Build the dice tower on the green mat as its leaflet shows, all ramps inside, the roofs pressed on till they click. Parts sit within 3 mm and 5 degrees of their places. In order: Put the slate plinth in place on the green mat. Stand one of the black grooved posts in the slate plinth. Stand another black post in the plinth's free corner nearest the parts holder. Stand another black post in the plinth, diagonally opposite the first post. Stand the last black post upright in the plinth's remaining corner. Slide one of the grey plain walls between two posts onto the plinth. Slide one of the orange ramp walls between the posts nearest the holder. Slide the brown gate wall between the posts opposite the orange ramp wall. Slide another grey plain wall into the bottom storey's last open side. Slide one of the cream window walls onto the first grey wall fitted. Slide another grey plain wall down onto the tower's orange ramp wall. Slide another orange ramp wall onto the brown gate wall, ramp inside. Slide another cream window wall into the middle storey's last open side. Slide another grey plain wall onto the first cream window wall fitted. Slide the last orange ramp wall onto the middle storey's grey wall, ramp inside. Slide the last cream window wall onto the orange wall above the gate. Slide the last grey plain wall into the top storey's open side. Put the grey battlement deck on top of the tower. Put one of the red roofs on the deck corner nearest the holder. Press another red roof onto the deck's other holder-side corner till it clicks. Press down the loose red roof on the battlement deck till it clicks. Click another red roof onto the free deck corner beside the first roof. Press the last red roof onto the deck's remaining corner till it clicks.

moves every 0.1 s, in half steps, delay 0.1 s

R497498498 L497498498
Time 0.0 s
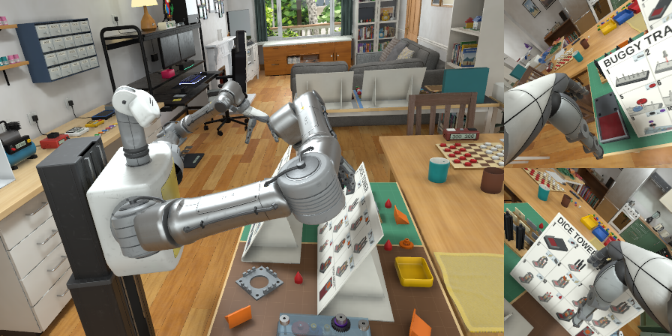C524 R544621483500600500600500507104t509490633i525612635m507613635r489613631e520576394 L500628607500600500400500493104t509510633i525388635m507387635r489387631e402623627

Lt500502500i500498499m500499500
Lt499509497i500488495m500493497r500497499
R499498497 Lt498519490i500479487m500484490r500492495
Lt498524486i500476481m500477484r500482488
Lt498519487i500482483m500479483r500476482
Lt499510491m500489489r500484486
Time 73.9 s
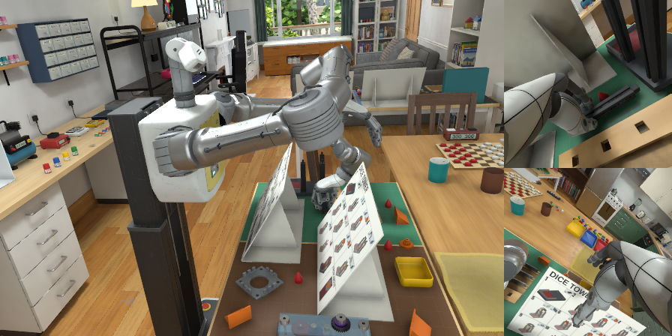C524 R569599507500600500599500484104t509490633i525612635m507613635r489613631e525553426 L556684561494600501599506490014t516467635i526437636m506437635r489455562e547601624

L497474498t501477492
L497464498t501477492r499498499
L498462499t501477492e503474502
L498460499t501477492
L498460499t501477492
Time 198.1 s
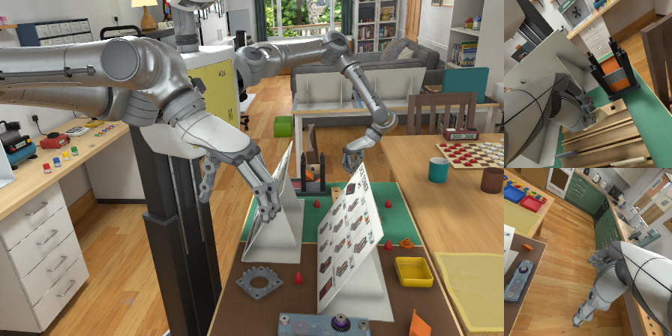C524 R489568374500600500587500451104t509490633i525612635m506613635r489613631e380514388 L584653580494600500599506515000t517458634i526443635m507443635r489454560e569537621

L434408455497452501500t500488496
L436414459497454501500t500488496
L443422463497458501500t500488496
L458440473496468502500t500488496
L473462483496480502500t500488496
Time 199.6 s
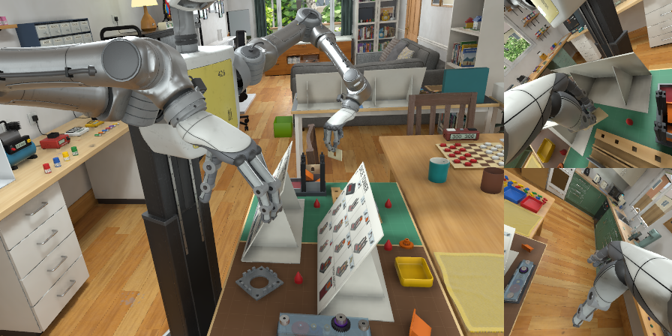C524 R492568374500600500588500453104t509490633i525612635m506613635r489613631e386514385 L565626570496600496580506560000t517458634i526443635m507443635r489454560e551522637

L503502502t499488496 B516504551
Lt499488496 B519505561
L501500503500500500500t499488496 B520505568
Lt499488496 B521506570
L493498503t499488496 B520506567
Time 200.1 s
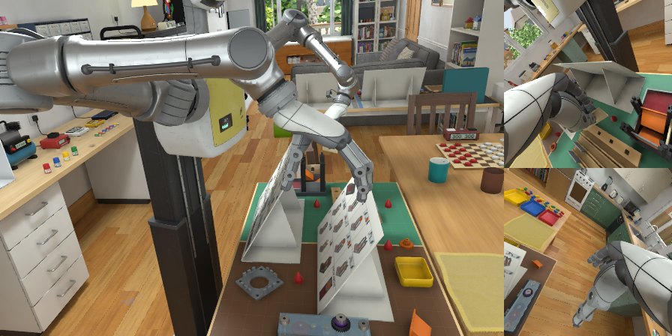C524 R534569386499600500596501473104t509490633i525612635m506613635r489613631e429514373 L563627593496600495565506576000t517458634i526443635m507442635r489454560e532522657

Lt499488496i499506498 B518505559
Lt498488496 B515504549
Lt498488496 B511503536
Lt498488496 B506501520
Lt498488496
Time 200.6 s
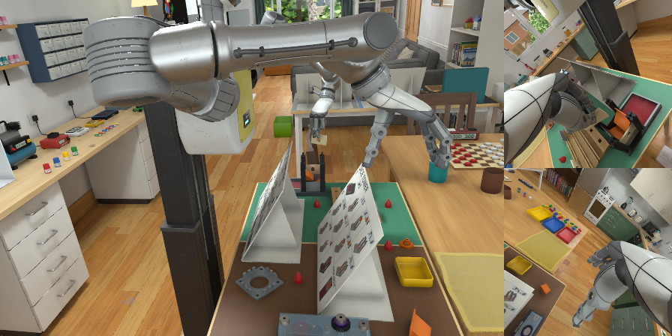C524 R566568403499600500600501491104t509490633i525612635m506613635r489613631e461514371 L557627612497600495550506586000t517458634i526443635m507442635r489454560e517522667

Lt498488496
Lt498488496
Lt498488496
Lt498488496
Lt498488496
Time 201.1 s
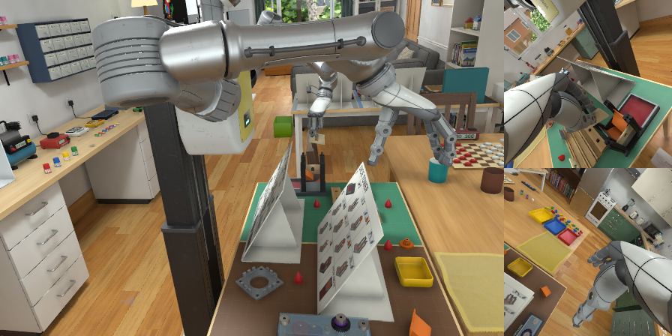C524 R566568403500600500600500491104t509490633i525612635m506613635r489613631e461514371 L556627612497600495550506586000t517458634i526443635m507442635r489454560e517522667

Lt498488496
Lt498488496
Lt498489496
Lt498489496
L494500491500494500500t498488496
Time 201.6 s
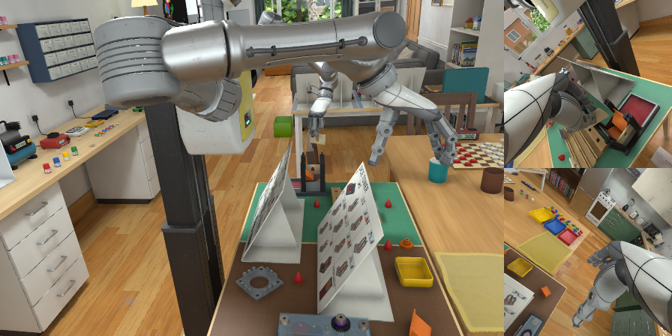C524 R566568403500600500600500491104t509490633i525612635m506613635r489613631e461514371 L556627612497600495550506586000t517458634i526443635m507442635r489454560e517522667

L487504480500486500500t498488496
L476508463500476500500t498488496
L465512447499464497500t498489496
L462518444498462499500t498489496
L468524453498470499500t498488496
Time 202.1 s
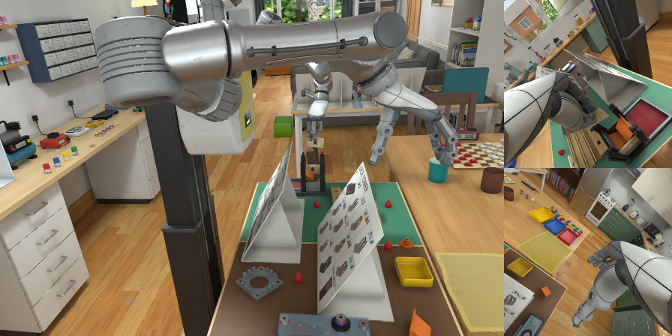C524 R566568403500600500600500491104t509490633i525612635m506613635r489613631e461514371 L551629603499600495530505595000t517458634i526443635m507442635r489454560e514521668

L479530470497480498500t498488497
L490530486t498489497
L497522498t498488496
L497510501t498488496
Lt498489496
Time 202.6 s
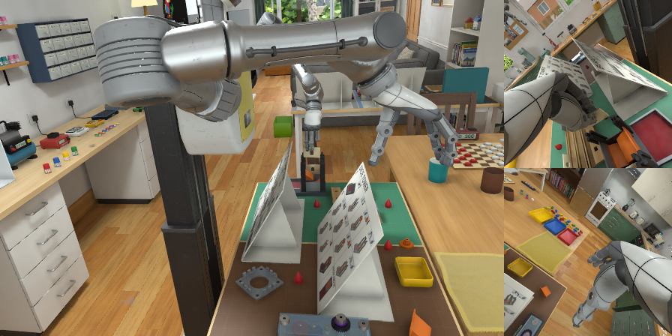C524 R566568403500600500600500491104t509490633i525612635m506613635r489613631e461514371 L548636597500600493519507598000t517458634i526443635m507442635r489454560e516524668

Lt497489496
Lt497489496
Lt497489496
L500500500501498498500t497489496
Lt497489496
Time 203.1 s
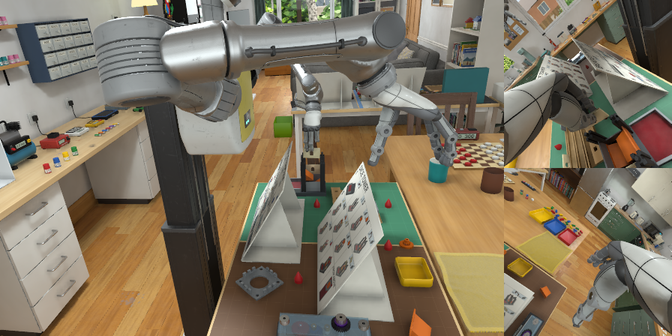C524 R566568403500600500600500491104t509490633i525612635m506613635r489613631e461514371 L548636597500600493519506598000t517458634i526443635m507442635r489454560e516524668

L497500501501498498500t497489496i498507497
L497500501501496498500t497489496
Lt497488496
L497500501499498497500t497488496i498506498
L497500501499498497500t497488496
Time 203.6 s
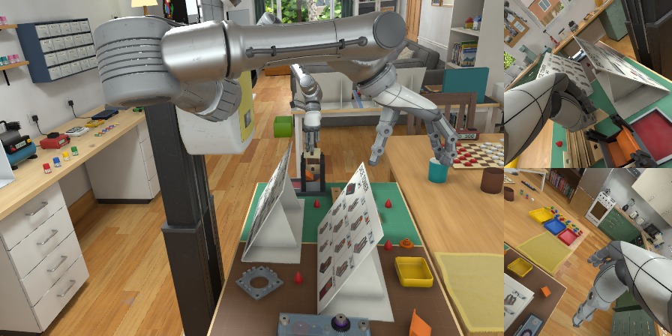C524 R566568403500600500600500491104t509490633i525612635m506613635r489613631e461514371 L548637597502600494516505599000t517459634i526443635m507442635r489454560e515524668

L497500501501498498500t497488496
L497500501501498498500t497489496
L497502501t497489496
L497502501501498498500t497488496
L500504500499496497500t497488496
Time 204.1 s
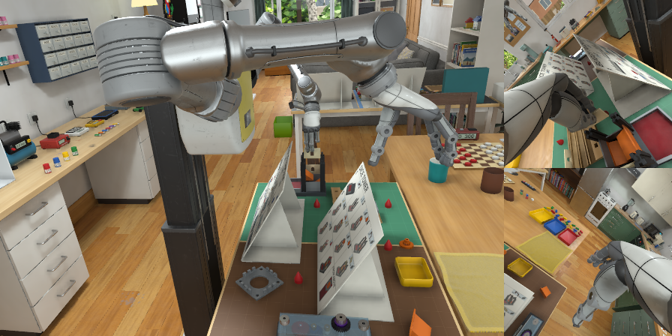C524 R566568403500600500600500491104t509490633i525612635m506613635r489613631e461514371 L548637597503600495514505599000t517459634i525443635m507442635r489454560e515523668

L498508499499496497500t497489496
L498514499t497489496
L497520501501498498500t497489496
L499520502t497489496
L497518501t496489496
